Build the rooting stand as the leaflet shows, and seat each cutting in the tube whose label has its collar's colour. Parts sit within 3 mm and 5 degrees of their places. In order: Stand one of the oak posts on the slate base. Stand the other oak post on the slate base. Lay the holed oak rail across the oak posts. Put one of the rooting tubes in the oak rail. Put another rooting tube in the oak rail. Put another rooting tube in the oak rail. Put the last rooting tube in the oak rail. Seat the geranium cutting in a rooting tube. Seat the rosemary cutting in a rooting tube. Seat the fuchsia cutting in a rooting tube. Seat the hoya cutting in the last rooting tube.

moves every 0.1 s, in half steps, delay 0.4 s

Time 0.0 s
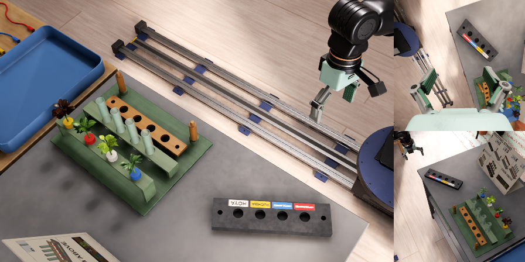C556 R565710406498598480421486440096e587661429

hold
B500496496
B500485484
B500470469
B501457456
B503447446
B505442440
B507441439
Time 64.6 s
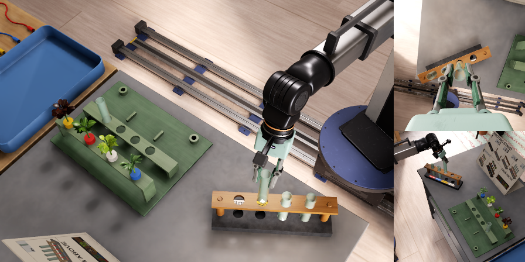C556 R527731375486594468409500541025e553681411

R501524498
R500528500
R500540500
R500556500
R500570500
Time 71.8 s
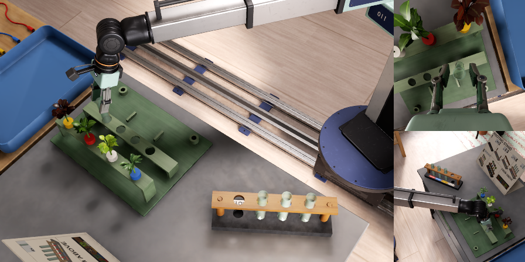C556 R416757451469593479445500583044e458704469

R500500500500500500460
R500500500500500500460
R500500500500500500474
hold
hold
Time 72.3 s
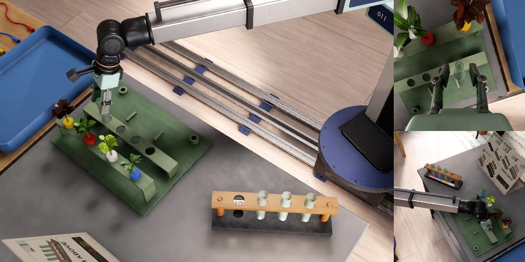C556 R416758451469593479445500583036e458704469

hold
R500476500
R500450500
R500418500
R503398497500498500500
R513390490501494498500
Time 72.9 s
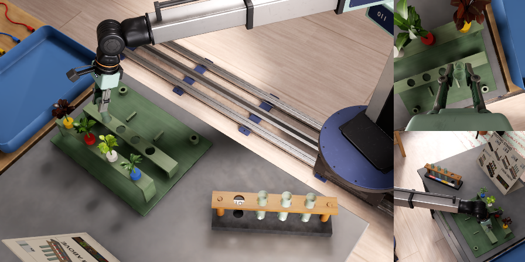C556 R416757451469593479445500583025e458704469

R527388479500490500500
R552406459500488500500
R577430442500486500500
R598456425500486500500
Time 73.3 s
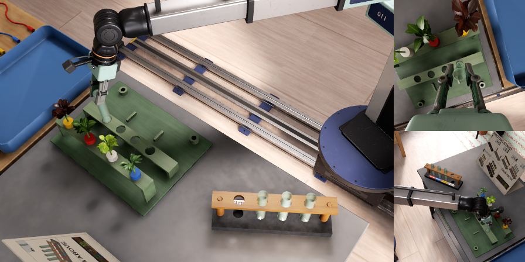C556 R416744451469593479444500583025e458690468

R607478418500484500500
R612488413500484500500
R613492414500484500500
R614494412500484500500
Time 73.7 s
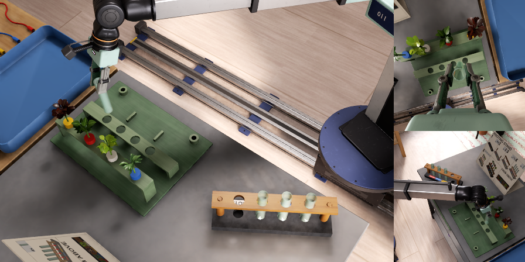C556 R426729444471593477439500579025e468678462

R613494414500484500500
R613496414501484498500
R614496412501484498500
R614494412498484499500
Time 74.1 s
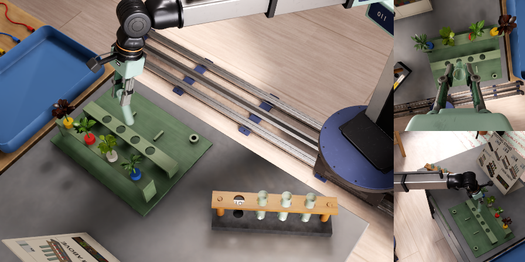C556 R444727429473593475432500573025e485677451

R614494412498484499500
R613494414498484499500
R614494412500484500500
R614494412500484500500
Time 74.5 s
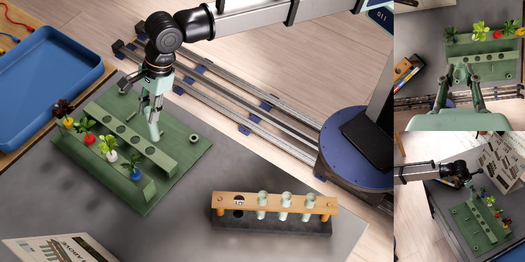C556 R465726413476593473425500566025e502676439

R614494412500484500500
R613494414500484500500
R612496413498484499500
R610502417499486497500
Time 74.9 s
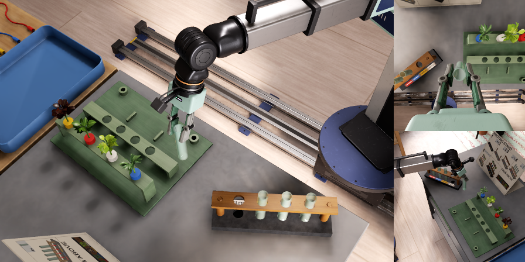C556 R482725400478593471420500560025e518676428

R601514424499486497500
R571532446501488498500
R542544468
R516536487
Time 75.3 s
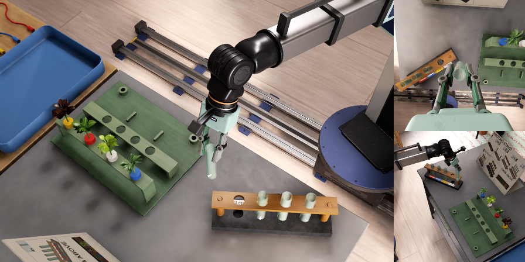C556 R501724385480593469415499552025e533675417

hold
R502506501500498500500
R500502500
hold
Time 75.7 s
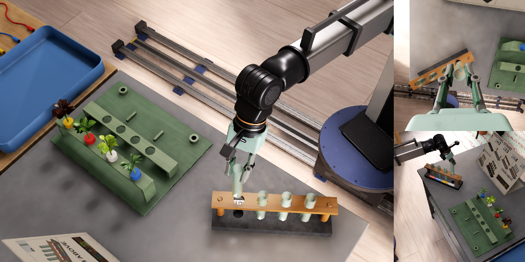C556 R512730376483593468412500547025e541680411

R500500500
hold
hold
R500508500
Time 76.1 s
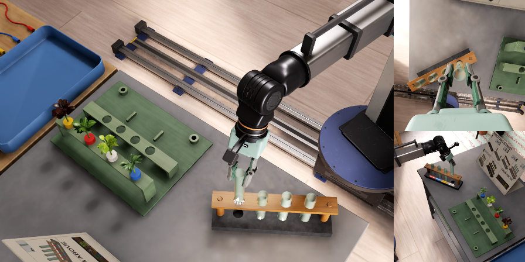C556 R513731376483593468411500546025e541681411

R500516500497500501500
R501524498
R502528501
R500542500
R500558500
R498572499
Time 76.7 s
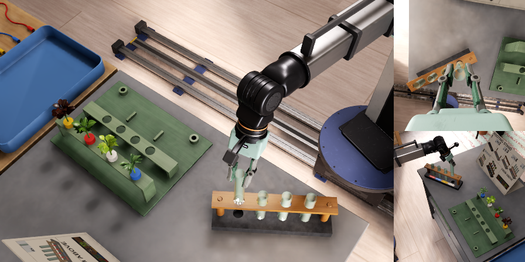C556 R513733376483593467411500546025e541683412

R498576499
R500570500
R500556500
R500544500
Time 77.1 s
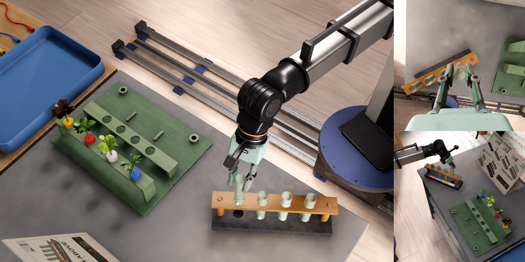C556 R513740376483593467411500546025e541691412

R500534500
R500532500
R500526500
R500518500
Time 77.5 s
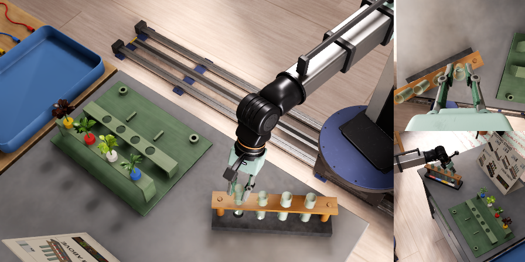C556 R513752376483593467411500546025e541700412

hold
hold
hold
R502502501500500500515
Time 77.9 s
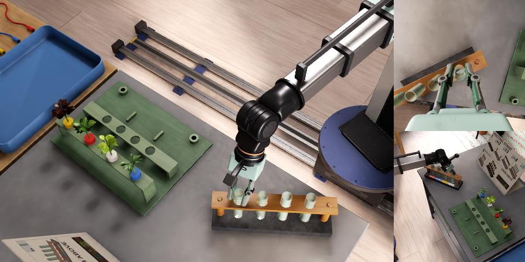C556 R513757376483593467411500546025e541704412

hold
hold
hold
hold
hold
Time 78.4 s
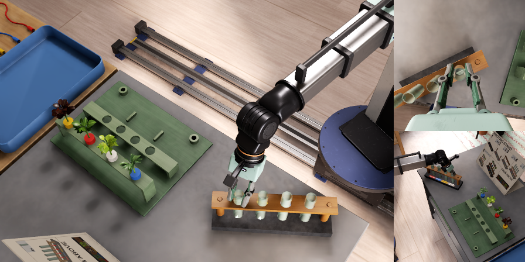C556 R513757376483593467411500546033e541704412

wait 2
R498476499
R497448501500500500508
R487416510497502503500
R469404521491504505500
R440426544489506506500
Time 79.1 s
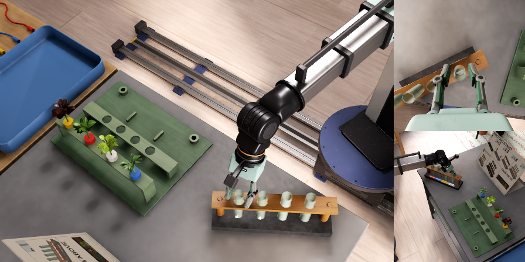C556 R513757376483593467411500546040e541703412

R411458564486506507500
R392486578483506508500
R384500583483506510500
R383504584483506510500
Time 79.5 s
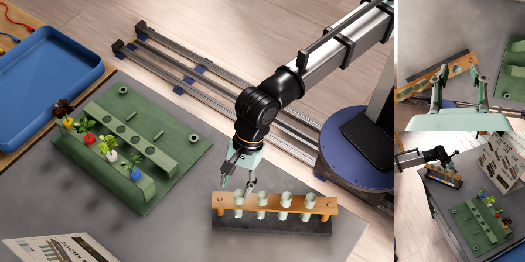C556 R509743379480591464412500547048e539692416

R380506586483506510500
R380508586483508510500
R382508586484508511500
R382508586484508513500
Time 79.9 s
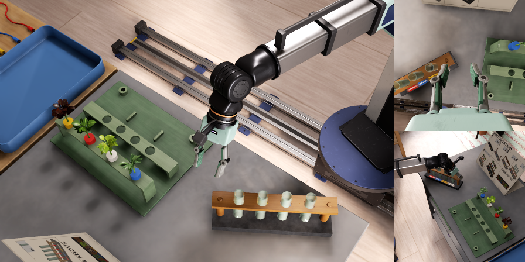C556 R488742394474585455414500551048e526693431

R382506586484508513500
R382506586484508513500
R382506586484506511500
R382506586484506511500
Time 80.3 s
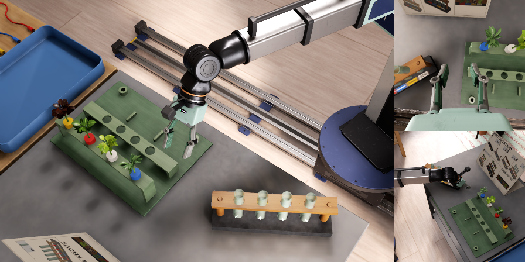C556 R470743407468580449416500554048e511697446

R380506586484506511500
R380506586484508513500
R382510582484508513500
R384524567486508512500
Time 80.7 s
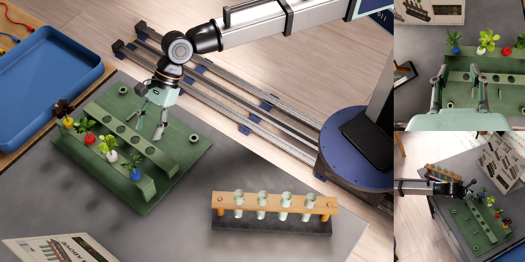C556 R448744423460572443418500557048e496702462

R391542545486506512500
R414550517489506510500
R441550496491504507500
R470534489
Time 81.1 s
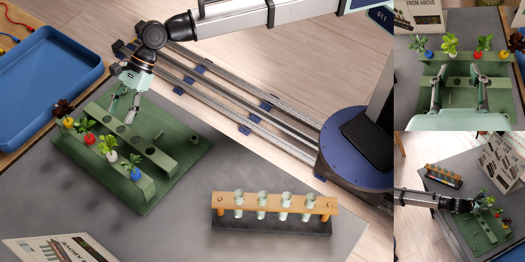C556 R431746435454564439420500560048e481708475

R486518492497502503500
hold
R500502500
hold
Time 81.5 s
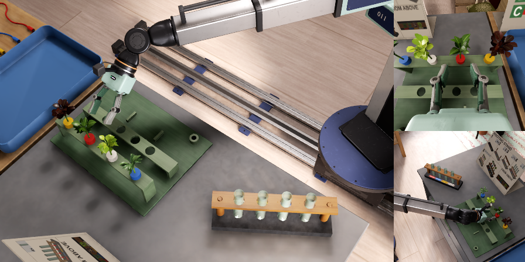C556 R419753436450559436422500562048e472717478

hold
hold
R488514486
R478526471
R468538458
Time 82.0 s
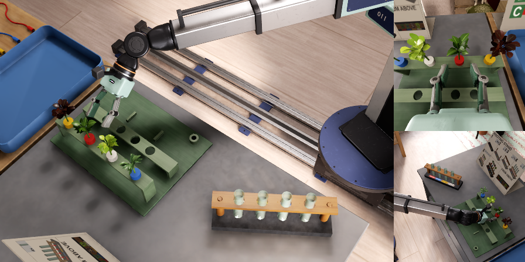C556 R418754436449558436422500563048e472719477

R465540454
R471534461
R480526472
R489516484
R494506493
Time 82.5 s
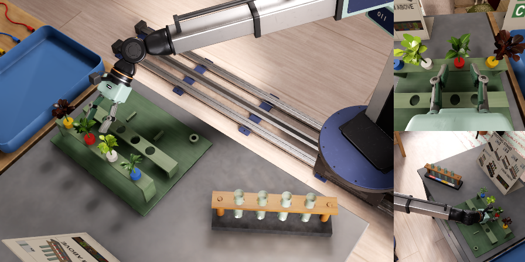C556 R415758431449558436422500563048e467723472

hold
R498500499500500500460
R500500500500500500460
R500500500500500500460
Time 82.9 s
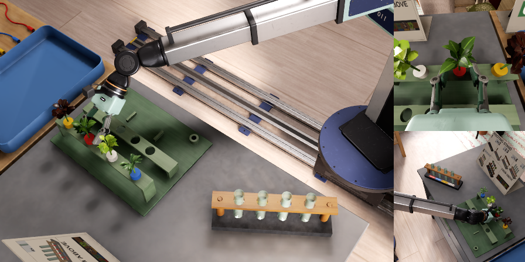C556 R411763427449558436422500563048e464726469

R500500500500500500460
R500500500500500500490
R500500500500500500490
R500500500500500500490
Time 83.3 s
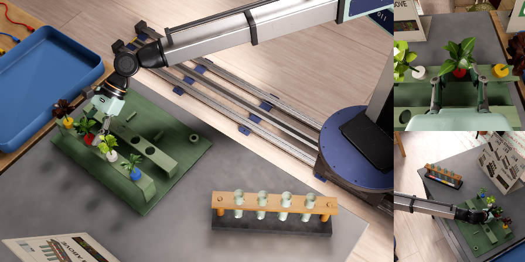C556 R411763427449558436422500563028e464726469

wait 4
R500474500
R500448500
R500416500
R502398501
R500386500
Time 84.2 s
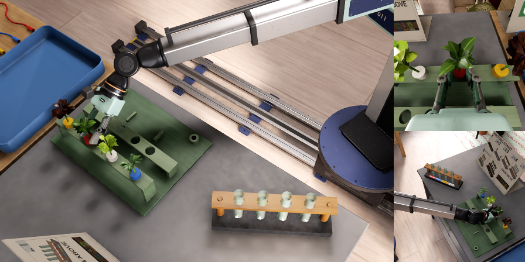C556 R411761427449558436422500563028e464726469

R502382501
R507380499500496500500
R518384495500492500500
R544396484500490500500
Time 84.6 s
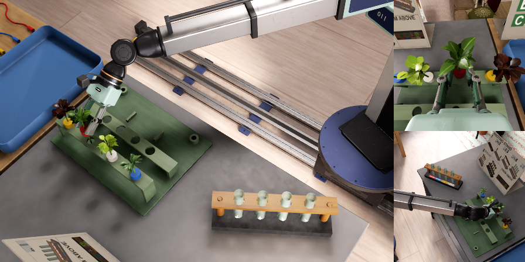C556 R411744427449558436422500563028e464712469

R575414472500488500500
R606444461500486500500
R624470455500484500500
R634490453500484500500
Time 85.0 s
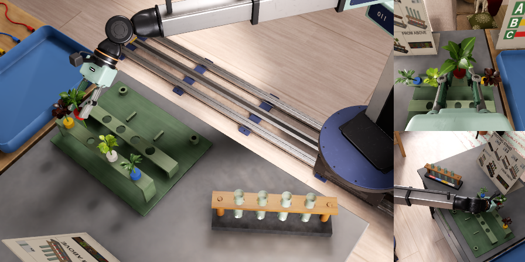C556 R414727426451558435420500560028e466695469

R636498452500484500500
R639500451500484500500
R639500451500484500500
R639500451498484499500
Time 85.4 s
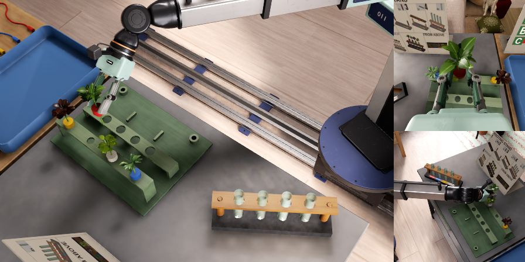C556 R433720419457558431415500553028e482688465

R637500450498484499500
R637500450500484500500
R637500450500484500500
R639500451500484500500
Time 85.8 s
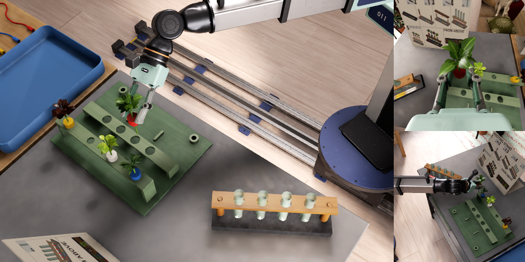C556 R459720409464558427410500545028e501688460

R638500453500484500500
R638500453500484500500
R639500451501484498500
R639500451501484498500
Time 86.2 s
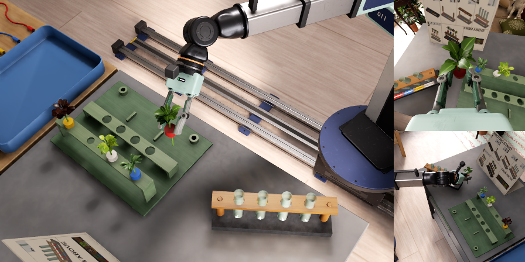C556 R479720402469558425407500538028e519689455

R639500451500484500500
R638500453498484499500
R638500453498484499500
R638500453498484499500
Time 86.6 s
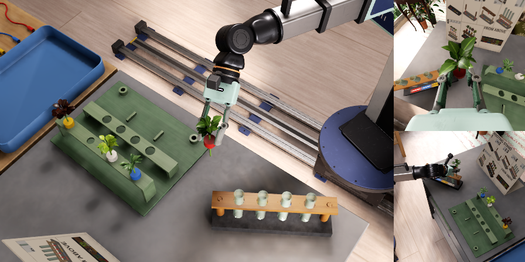C556 R502720394476558422404500529028e538689450

R639500451500484500500
R639500451500484500500
R634504453500484500500
R620524458501486498500
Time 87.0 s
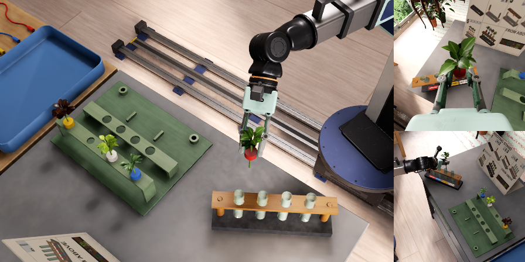C556 R525720386483558420402500521028e555689445

R599548467501486498500
R566562478
R535562489498492499500
R514544497
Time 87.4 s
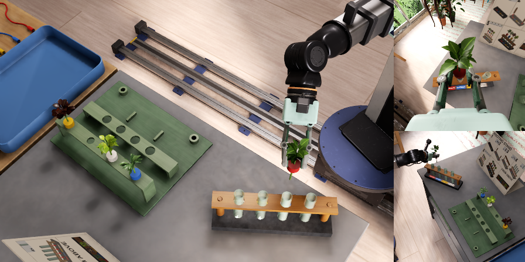C556 R548721377490558419401499512028e572690440

R505524498500496500500
hold
hold
hold
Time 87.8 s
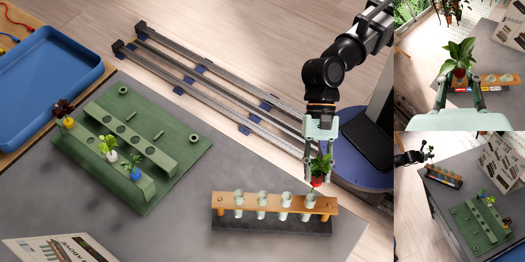C556 R556731375494558419400500507028e577698439

hold
hold
R500514500
R500530500
R500550500
